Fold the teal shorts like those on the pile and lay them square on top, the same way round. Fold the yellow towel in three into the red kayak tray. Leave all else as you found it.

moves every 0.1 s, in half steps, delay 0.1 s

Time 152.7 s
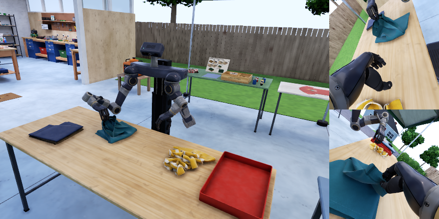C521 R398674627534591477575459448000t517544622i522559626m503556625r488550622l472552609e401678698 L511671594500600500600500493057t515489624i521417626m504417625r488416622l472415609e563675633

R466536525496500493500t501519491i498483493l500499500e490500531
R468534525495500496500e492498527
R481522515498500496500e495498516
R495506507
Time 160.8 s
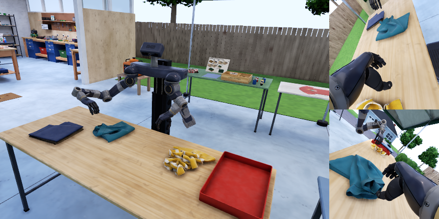C521 R372668645535591476575458449057t514511625i521583625m504583625r487583622l473585609e377658722 L511671594500600500600500493057t515489624i521417626m504417625r488416622l472415609e563675633

hold
R507508496496494493500t501501500r500498500l500498500
R514518492493490488500t501508500i500496500m500498500r500496500l500496500
R517522489492488486500t500503500i500497500m500497500r500497500e500502488
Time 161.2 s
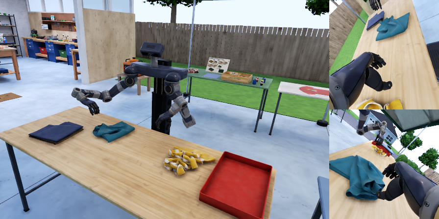C521 R373669644538589476575455452056t515511625i521583625m504583625r487582622l473584609e378658722 L511671594500600500600500493057t515489624i521417626m504417625r488416622l472415609e563675633

R517522489492488486500t500509499i500495500m500497500r500496500l500496500e495494491
R516520491493490488500t501522496i500488499m500492499e498498488
R516520491493488488500t500500499i500499500m500498500r500496500l500496500
R516522491492488486500t500506499i500495499m500496499
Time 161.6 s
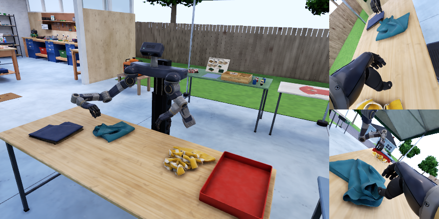C521 R377674642549583475574445461032t516528623i521573625m504577625r487578622l473580609e378659719 L511671594500600500600499493057t515489624i521417626m504417625r488416622l472415609e563675633

R515522490492488486500t499493501i500500501m500497500r500496500l500497500
R515522490494488485500t500501501i500497500m500499500l500498500
R517522489495490487500t500498501m500498500r500497500l500497500
R518522490493490488500t500503500i500497499m500499500r500497500l500497500
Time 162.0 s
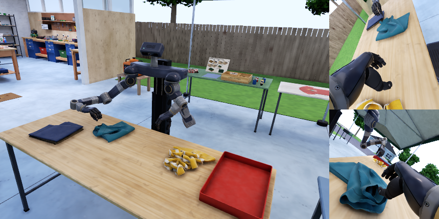C521 R380679639561576476570435470035t515524624i521572625m504574625r487574622l473576609e378660713 L511671594500600500600500493057t515489624i521417626m504417625r488416622l472415609e563675633

R516518491493488488500t501512498i500493499m500496500r500498500
R509510495496492493500t500501500i500499500m500500501
Rt501506499i500496500m500498500
Rt500492501i500504501m500499500
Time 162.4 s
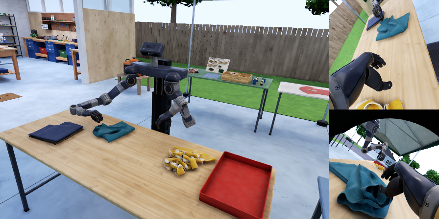C521 R383682637567570477567429477026t515529623i521568625m504572625r488571622l473574609e379661707 L511671594500600500600500493057t515489624i521417626m504417625r488416622l472415609e563675633

Rt500494501
R503500501
R509506500
R513512499
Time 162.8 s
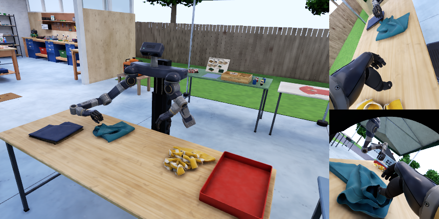C521 R383682637567571477567429477032t515523624i521571626m504571625r488571622l473574609e379661708 L511671594500600500600500493057t515489624i521417626m504417625r488416622l472415609e563675633

R515516499
R517516498
R516514496
R516514496
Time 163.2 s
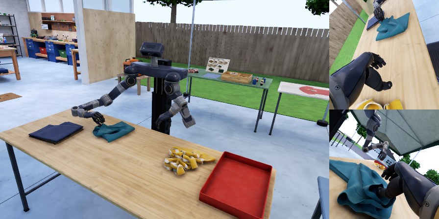C521 R386686637567571478567429477033t515523624i521571626m504571625r488571622l473574609e381663708 L511671594500600500600500493057t515489624i521417626m504417625r488416622l472415609e563675633

R517516498
R517516498
R516514496
R514512497
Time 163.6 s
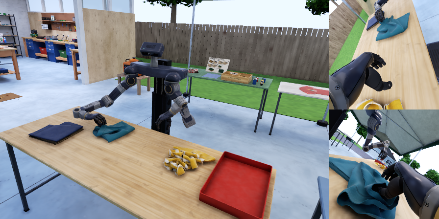C521 R390690635567571478567429477033t515523624i521571626m504571625r488571622l473574609e383665708 L511671594500600500600500493057t515489624i521417626m504417625r488416622l472415609e563675633

R509508500
Re497498504
hold
R501498502t500503500i500497500m500497500r500497500l500497500
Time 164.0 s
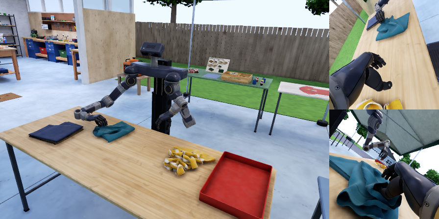C521 R391691635567571478567429477033t515523624i521571626m504571625r488571622l473574609e384666708 L511671594500600500600500493057t515489624i521417626m504417625r488416622l472415609e563675633

Rt500507499i500496499m500498500r500494500l500494500
Rt500502500i500497500m500498500r500498500l500498500
Rt500508498i500495499m500498499r500495500l500495500
Rt500501500i500498500m500497500r500498500l500498500
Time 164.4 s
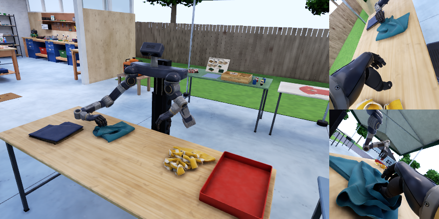C521 R391691635567571477567429477025t515528624i521567625m504569625r488567622l473569609e383666708 L511671594500600500600500493057t515489624i521417626m504417625r488416622l472415609e563675633

Rt500504500i500498500m500499500r500496500l500496500
Rt501513496i500493498m500496499
Rt500501500i500499500m500499500
Rt501507498i500495499m500497500r500497500l500497500
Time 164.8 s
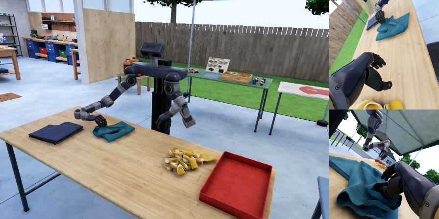C521 R391691635567571477567429477011t516537622i521561624m504565624r488563622l473565609e383666708 L511671594500600500600500493057t515489624i521417626m504417625r488416622l472415609e563675633

Rt499494503i500502502m500499501r500499500l500499500
Rt500500501i500499500r500498500l500498500
Rt501513496i500493498m500496499r500497500l500497500
Rt500501501i500497500m500495500
Ri500499501
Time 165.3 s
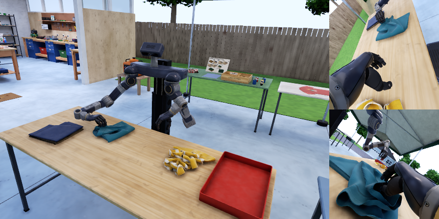C521 R391691635567571477567429477008t516538623i521559624m504563625r488561622l473563609e383666708 L511671594500600500600500493057t515489624i521417626m504417625r488416622l472415609e563675633

Rt500500501i499500500m500499500r500497500l500497500
Rt502518493i499491497m500496498r500496500l500496500
Rt500501500i500497500m500496500r500498500l500498500
Rt500501500i501500500m500500501r500498500l500498500
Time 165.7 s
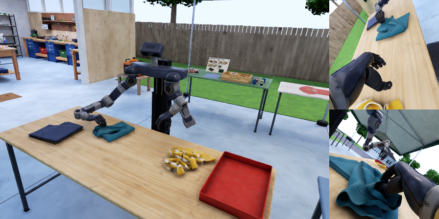C521 R391691635567571477567429477000t516542623i520557624m504559624r488557622l473559609e383666708 L511671594500600500600500493057t515489624i521417626m504417625r488416622l472415609e563675633

Rt501513495i500492497m500497499r500498500l500498500
Rt503527487i499486494m500493497r500497500l500497500
Rt503526486i499485494
Rt504527485i499484493m500493497
